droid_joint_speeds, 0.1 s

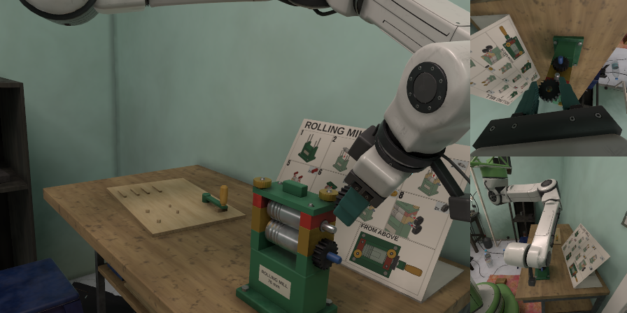R joints 66 99 119 87 -95 -102 154, 327 -430 216, 61 24 -76, -71 59 -38, 41. Torso joints 499. Base. Camera -203 -350 393, 96 17 -23, 18 -98 4

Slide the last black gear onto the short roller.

[-0.01, -0.01, -0.02, 0.00, 0.02, -0.02, 0.00, 0.99, 0.000, 0.000, 0.000, 0.00]
